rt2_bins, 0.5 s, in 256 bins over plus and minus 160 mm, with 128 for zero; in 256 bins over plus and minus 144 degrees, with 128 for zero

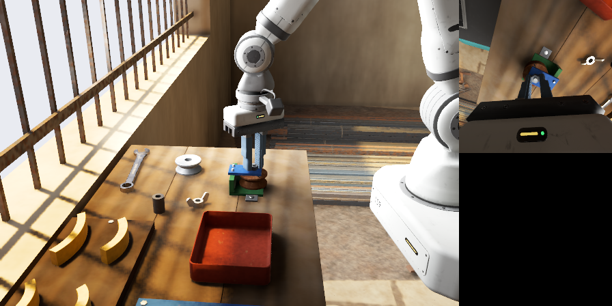R 429 -75 56, 0 0 -100, 93 37 0, 16. Camera 551 766 456, -8 -91 -41, -100 9 -1

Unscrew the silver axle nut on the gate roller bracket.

0 128 128 128 128 128 165 195
